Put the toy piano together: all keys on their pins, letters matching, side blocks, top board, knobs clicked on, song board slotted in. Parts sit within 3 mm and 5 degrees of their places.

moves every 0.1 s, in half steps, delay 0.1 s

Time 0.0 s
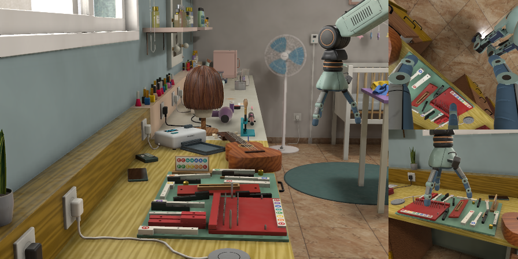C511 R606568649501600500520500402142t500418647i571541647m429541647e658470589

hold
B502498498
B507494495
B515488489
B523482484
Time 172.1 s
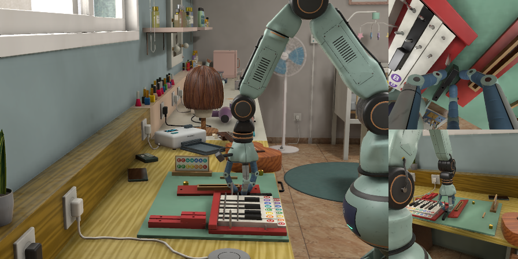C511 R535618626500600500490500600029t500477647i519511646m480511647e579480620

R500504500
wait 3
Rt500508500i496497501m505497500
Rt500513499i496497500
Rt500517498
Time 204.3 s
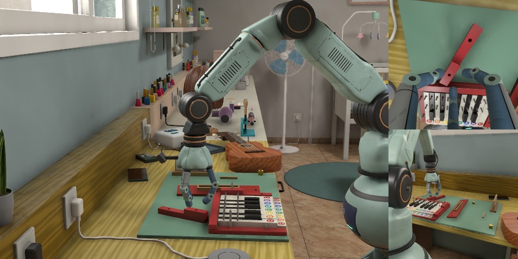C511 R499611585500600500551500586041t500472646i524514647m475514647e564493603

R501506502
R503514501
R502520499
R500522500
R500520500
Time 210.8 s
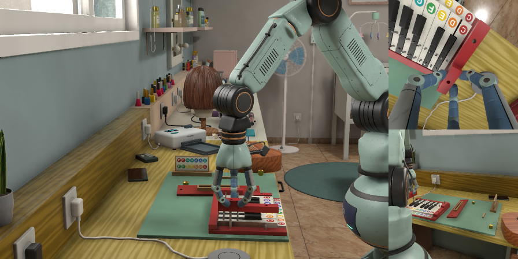C511 R522603558502600504491504400025t500477647i517511646m483510646e577484593

R500514500
R500518500
R500522500
R500524500500502500500
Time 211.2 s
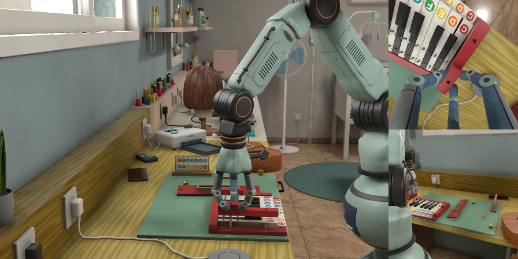C511 R522606558502600504492504400025t500477647i517511646m483510646e575485592

R500522500
R500516500500502500500
R500512500
R500510500
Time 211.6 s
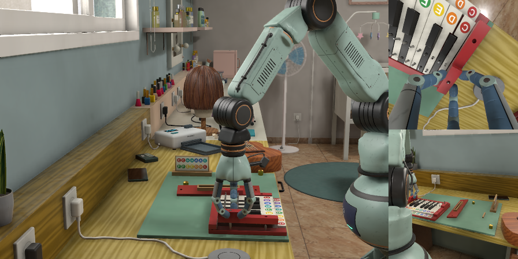C511 R522610558502600504490504401025t500477647i517511646m483510646e573487591

R500508500
R500508500
R500508500500498500500
R500510500
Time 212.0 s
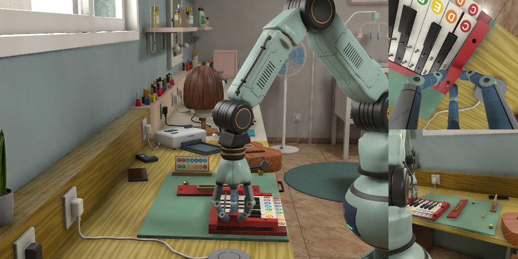C511 R522612558502600504490504401025t500477647i517511646m483510646e572488591

R500512500
R500512500
hold
hold
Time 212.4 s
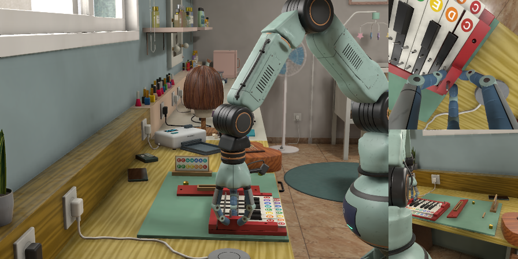C511 R522615558502600504491504400025t500477647i517511646m483510646e571489590

Rt500501500i501500500m499500501
hold
Rt500499500i501500500m499500500
Rt500497500i502501500m498501500
Rt500495499i504502500m496502499
Rt500494499i508503500m493503500
Rt500497499i506502500
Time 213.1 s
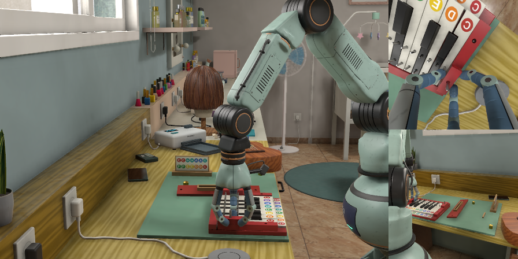C511 R522615558502600504491504400032t500473647i519513646m481512646e571489590

hold
Rt500501500
hold
hold
R501482502i501500500m499500500
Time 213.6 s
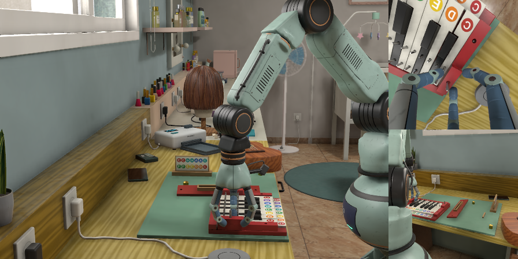C511 R522615558502600504491504400042t500471646i525515646m476514646e571489590

R499462507t500499500
R498444530502498499500
R497436560504498498500
R496456592504500500500
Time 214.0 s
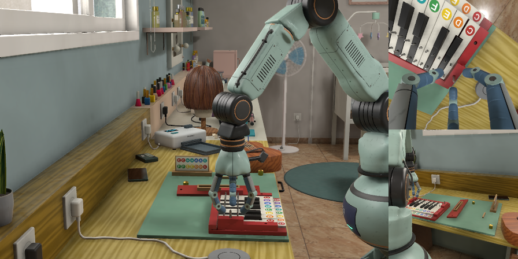C511 R522606563502600505492505400043t500470646i526515646m475515646e575485593

R494484614507498501500
R491498622509498500500
R492500624509498500500
R492500624509498500500
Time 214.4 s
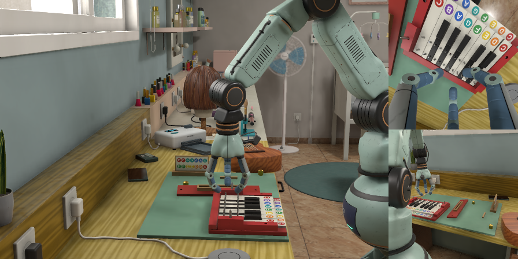C511 R520602588502600509493509401043t500470646i526515646m475514646e579480603

R492502624509498500500
R493502625509498500500
R492506624509498500500
R492524615507498501500
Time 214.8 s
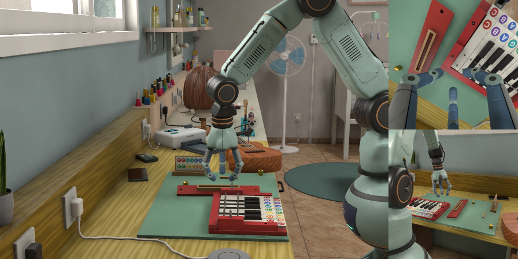C511 R519602615502599514494514401043t500470646i526515646m475514646e580479612

R493542603507498501500
R494544571
R496534536504500500500
R499520512
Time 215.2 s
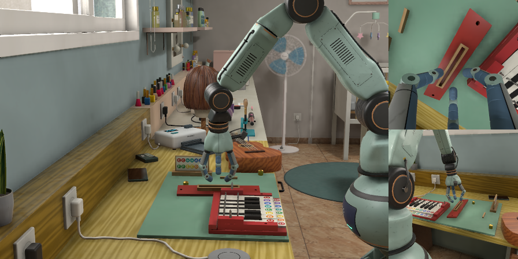C511 R517610634502599517495517402043t500470646i526515646m475514646e575482619

hold
hold
hold
hold
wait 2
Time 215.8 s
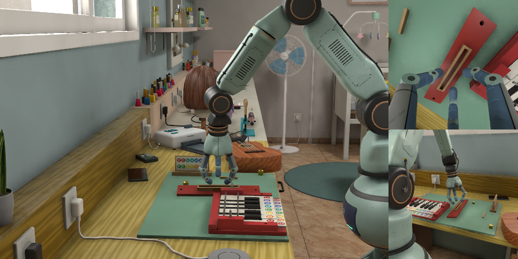C511 R517611635502598518495518402043t500470646i526515646m475514646e573483619

R502506499
R503514496
R502520499
R501522502
R499522503
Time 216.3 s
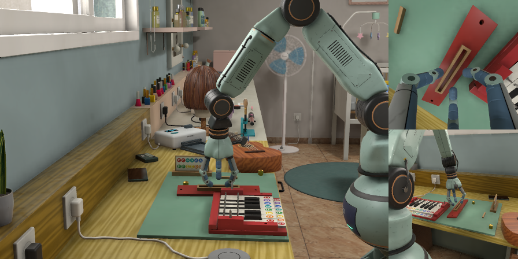C511 R518614634502598518495518402043t500470646i526515646m475514646e572485619

R499518503
R499512503
R501506502
hold
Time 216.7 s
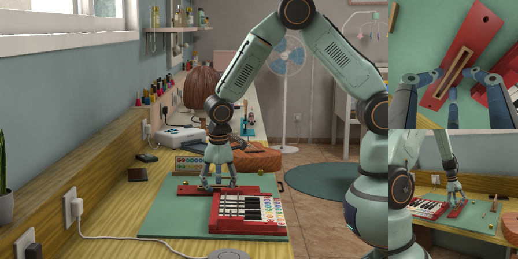C511 R518618635502598518495518402043t500470646i526515646m475514646e569487619

R500502500
hold
hold
Rt500510500i491495500m509495500
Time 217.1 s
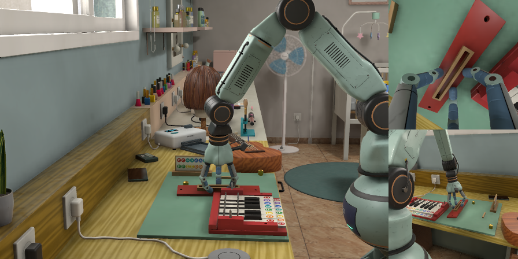C511 R518618635502598518495518402043t500470646i526515646m475514646e569487620

Rt500511500
hold
Rt500507500i495497500
Rt500510499i494495499m505496500
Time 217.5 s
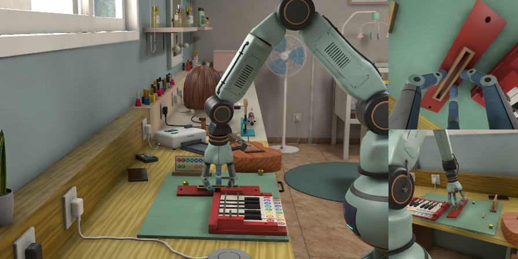C511 R518618635502598518495518402028t500478647i519512647m482512647e569487620

R500500500t500512497i493494498m506494499
Rt500514496i493492497m507492498
Rt500515493i493490495m507490496
Rt500515491i494488494m506489495
Rt500516489i495487493m505488493
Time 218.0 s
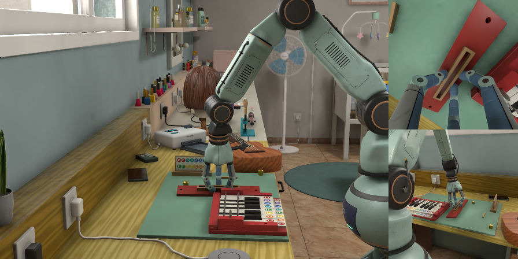C511 R518618635502598518495518402024t500479649i516511648m484511648e569487620

hold
hold
R500484500
R502464495498506501500
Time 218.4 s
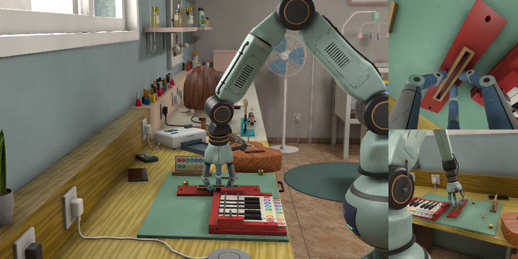C511 R518618635502598518495518402023t500479646i516510645m484510646e569487620

R501434477498522505500
R504416460497540506500
R506424443493556508500
R506448434492568511500
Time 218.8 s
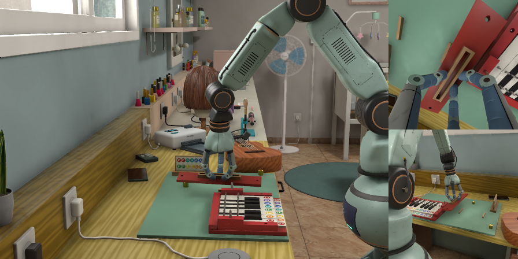C511 R518605630501599517479517404023t500479646i516510645m484510645e577480618

R505474427492574511500
R505492427491574509500
R506502429490572507500
R506502429491572505500
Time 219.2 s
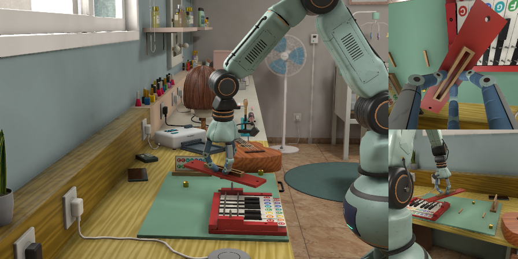C511 R520598615501599511432508427023t500479646i516510645m484510645e583476614

R506500429491574505500
R506500429491574505500
R506500434490570503500
R505502441492564502500
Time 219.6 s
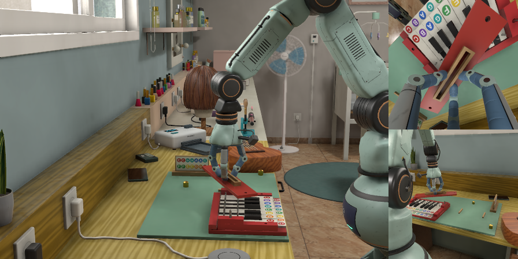C511 R521599599501600505403502474023t500479646i516510645m484510645e583476610

R503510458494546501500
R503516476496524500500
R502512490498510501500
hold
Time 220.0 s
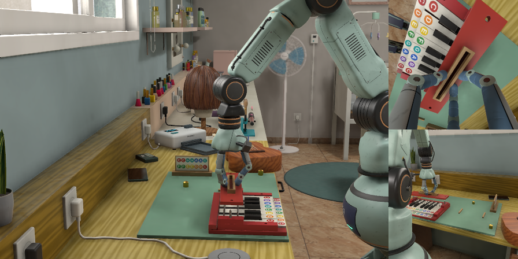C511 R522601590501600500400501509023t500479646i516510645m484510645e582477607

hold
hold
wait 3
R500504500499500498500
R500510500
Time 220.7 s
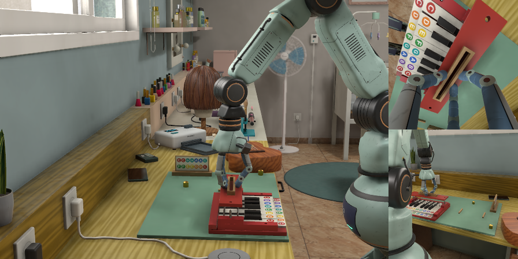C511 R522601589500600500400500510023t500479646i516510645m484510645e582477607

R500510500499502498500
R500508500
R500508500
R500508500
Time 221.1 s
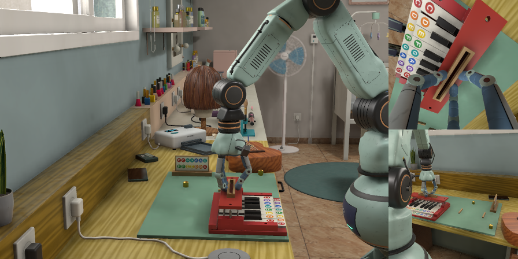C511 R522603589501600499401501511023t500479646i516510645m484510645e580478607

R500508500
R500508500
R500512500
R500514500
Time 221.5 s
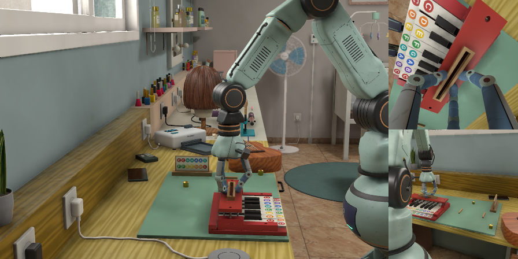C511 R522605589501600499401501511023t500479646i516510645m484510645e579479607

R500516500
R500516500
R500510500
hold
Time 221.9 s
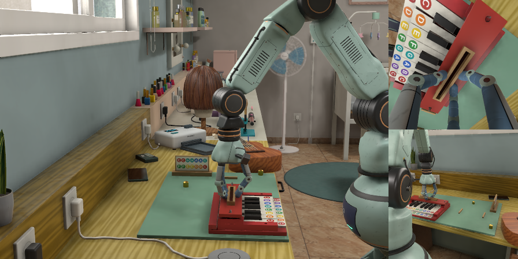C511 R522609589501600499401501511023t500479646i516510645m484510645e577481606

R500500500
hold
Rt500502501i501500501m499499501
R500500500t500501500i500500501m500500501
Rt500499500i501500500m499500500
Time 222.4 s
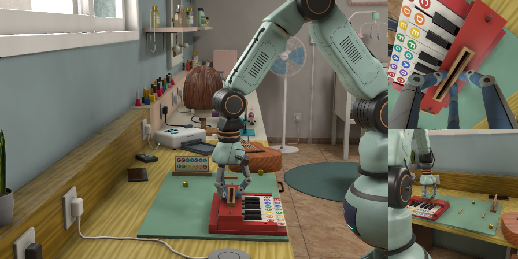C511 R522609589501600499401501511024t500478646i516510646m484511646e577481606

Rt500498499i502500499m498501499
Rt500496499i504501499m496502499
hold
Ri503501500m497501500
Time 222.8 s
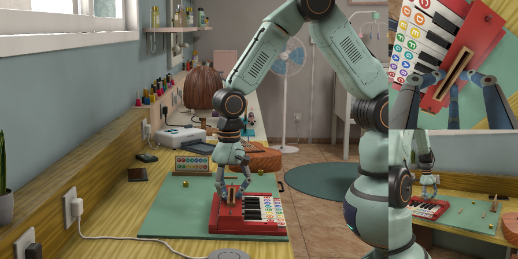C511 R522609589501600499401501511028t500476646i517511646m483512646e577481606

Ri503502501m496501501
Ri503502501
R500496500t500499501i503501501m497501501
R500492500
R500490500
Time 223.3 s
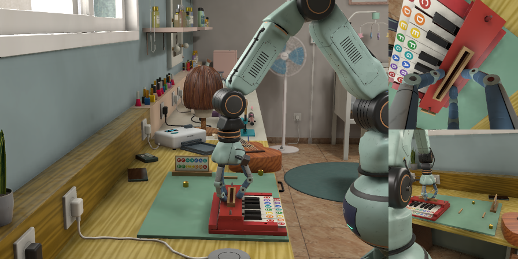C511 R522609589501600499401501511038t500473646i523514646m477514646e577481606

R500490500
hold
R500498500
hold
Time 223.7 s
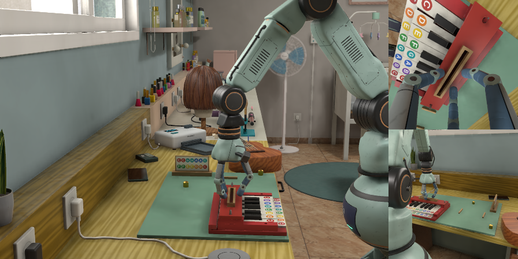C511 R522607589501600499401501511039t500472647i523514647m476514647e578480606

hold
R497486506t500506500i496498500m504497500
R491472518
R481474546i496498500m504497500
R468484573t500507497i492495497m508495497
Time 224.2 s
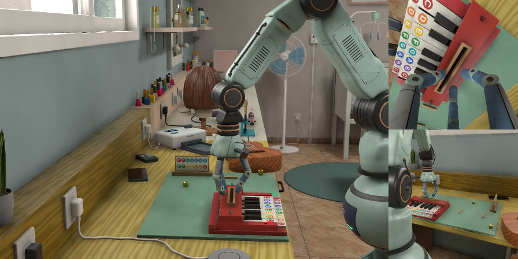C511 R521604591501600499401501511032t500476647i521512647m479512647e580479608

R460494593t500501500i499499500m501499500
R454500603503498501500t500499500
R454500607
R455500604
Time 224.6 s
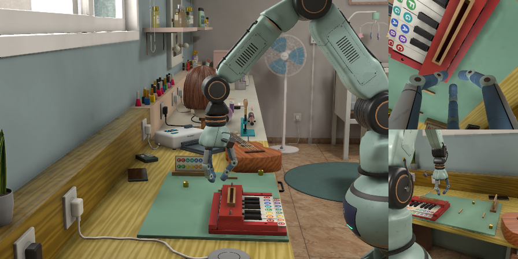C511 R513602610501600499401501510025t500479646i518510646m482510646e577481614

R454500607
R452502608501500502500
R453506605
R456514602
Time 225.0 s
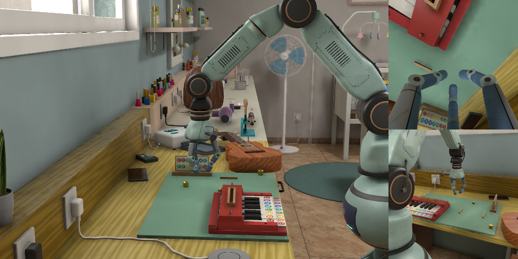C511 R502602633501600499401501510027t500478646i519511646m481511646e570486623

R459536595
R465556581
R476550553
R488534524
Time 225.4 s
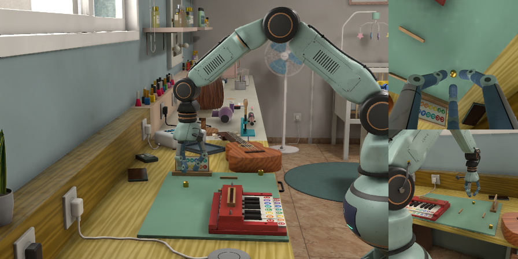C511 R493609654501600499401501510027t500478646i519511646m481511647e561497633

R497514506
hold
R500500500501500502500
hold
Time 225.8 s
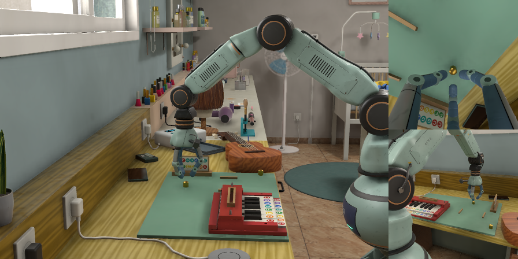C511 R492614657501600500400501510027t500478646i519511646m481511647e559501635

hold
hold
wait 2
R503506496
R503512494
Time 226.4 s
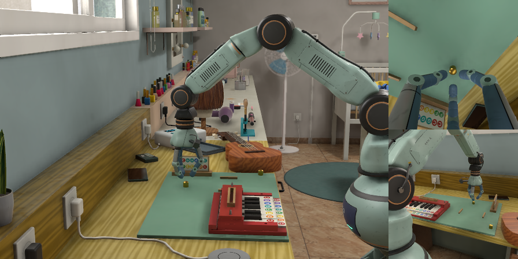C511 R492614657500600500400500510027t500478646i519511646m481511647e559500635

R502512495
R501510497
R500512500
R500518500
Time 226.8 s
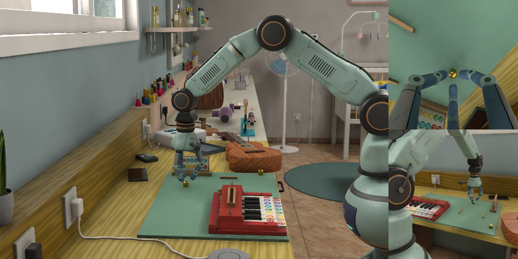C511 R492616656500600500400500510027t500478646i519511646m481511647e559501634

R500518500
R500516500
R500512500
R500508500
